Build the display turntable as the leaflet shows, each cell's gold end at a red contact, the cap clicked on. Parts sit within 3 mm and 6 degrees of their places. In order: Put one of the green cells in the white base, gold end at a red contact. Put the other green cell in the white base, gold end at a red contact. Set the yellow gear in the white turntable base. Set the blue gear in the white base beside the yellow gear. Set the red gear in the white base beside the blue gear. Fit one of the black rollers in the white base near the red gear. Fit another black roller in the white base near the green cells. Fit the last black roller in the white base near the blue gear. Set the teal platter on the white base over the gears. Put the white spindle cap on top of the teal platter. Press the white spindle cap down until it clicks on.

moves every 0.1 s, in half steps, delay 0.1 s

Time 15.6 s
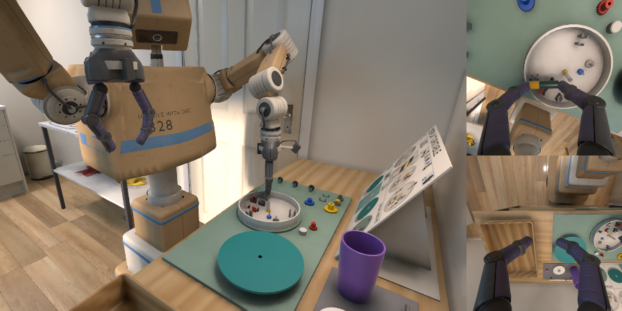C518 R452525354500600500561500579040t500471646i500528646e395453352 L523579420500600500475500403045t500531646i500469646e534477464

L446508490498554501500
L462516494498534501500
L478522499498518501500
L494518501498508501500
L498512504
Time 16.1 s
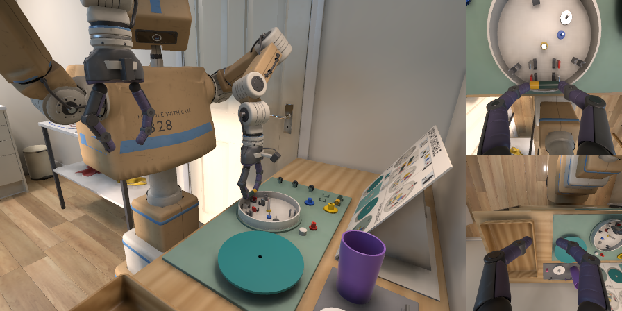C518 R452525353500600500561500579040t500471646i500528646e395453352 L513584418500600500443500418044t500531646i500469646e530479459

L499504503
hold
hold
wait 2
L502498503
hold
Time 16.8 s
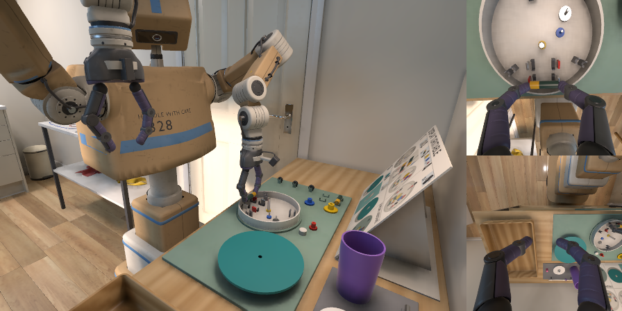C518 R452525354500600500561500579040t500471646i500528646e395453352 L513585418499600500442499418044t500531646i500469646e531480459

hold
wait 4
L499500503502500499500
L498502504501498497500
L498502504
L498504504500498500500
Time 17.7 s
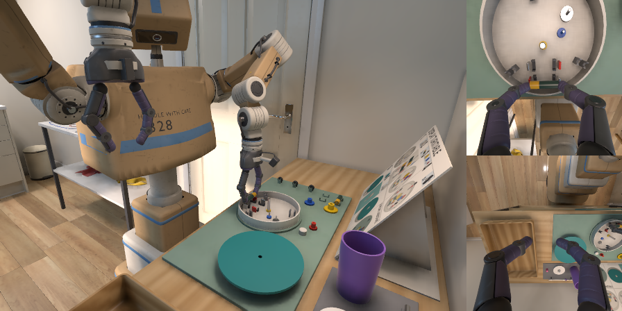C518 R452525353500600500561500579040t500471646i500528646e395453352 L513586418500600500443500418044t500531646i500469646e530480458

L499504503
L499504503
L499504503
hold
hold
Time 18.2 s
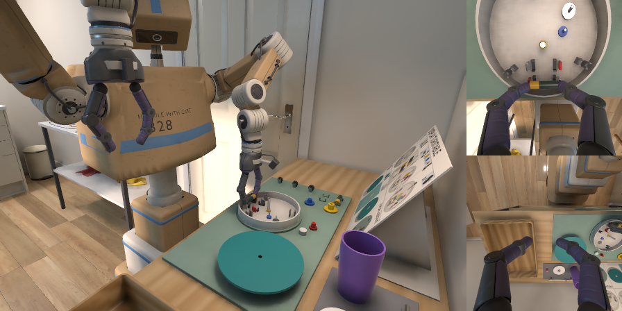C518 R452525354500600500561500579040t500471646i500528646e395453352 L513587418500600500444500417045t500531646i500469646e530482458

hold
Lt500495499i500507499
Lt500499500i500501500
Lt500502500i500498500
Lt500505500i500496500
Li500496500
Li500497500
Lt500502500
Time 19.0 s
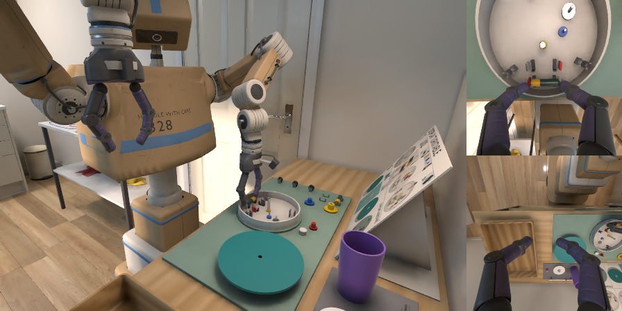C518 R452525354500600500561500579040t500471646i500528646e395453352 L513587418500600501444501417055t500536646i500464647e530482458

hold
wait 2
L499486503t500507500i500493500
L502472503
L522456506499500498500
L546450508498500497500
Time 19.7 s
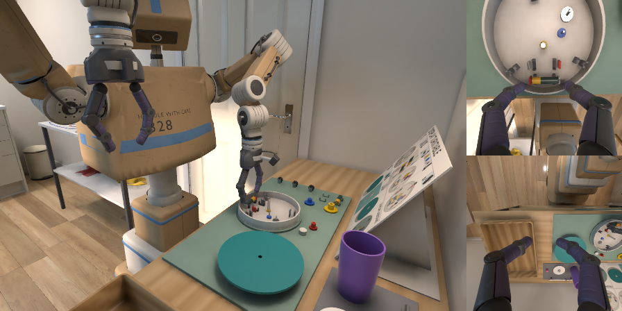C518 R452525353500600500561500579040t500471646i500528646e395453352 L515582419501600500444501417067t500542646i500459647e530478460

L580460512498500497500
L607478515495500496500
L620490517494500494500e545516546
L622496516495502491500e549532541
L623498517494502490500e547540538
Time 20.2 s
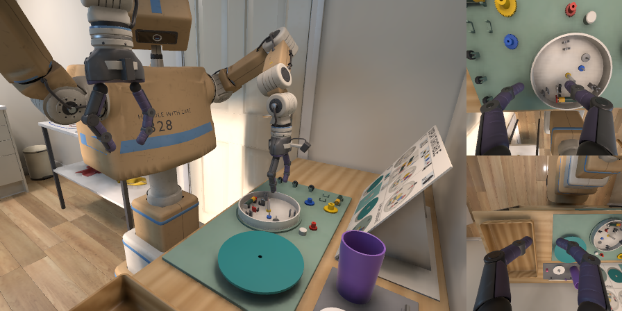C518 R452525354500600500561500579040t500471646i500528646e395453352 L542577421505600496443500418069t500543646i500458647e540478472

L623498517494500490500e541542536
L623500517494500490500e532538528
L620500517495500491500e525538520
L612504514495500491500e520540507
L602512513496500493500e514542497
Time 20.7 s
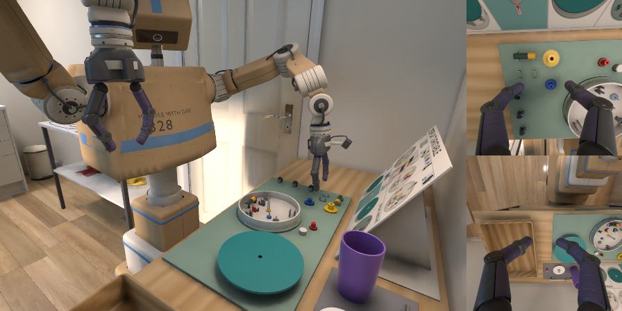C518 R452525354500600500561500579040t500471646i500528646e395453352 L574578425512599491443500418069t500543646i500458647e548488480

L572526509e508540491
L538536506498500497500e507542489
L515532503e507534496
L503522501e504526495
L497510499
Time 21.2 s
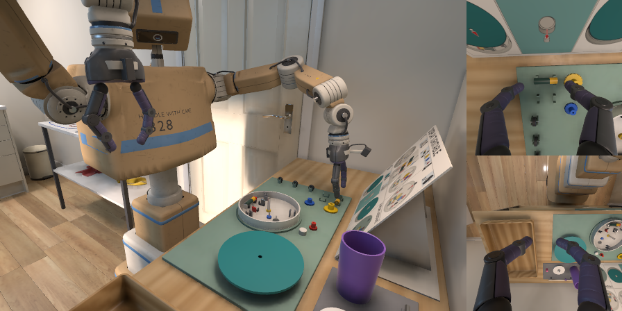C518 R452525354500600500561500579040t500471646i500528646e395453352 L585586426514599490443500418069t500543646i500458647e551497479

L496502500
L497498502
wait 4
L496496500
hold
hold
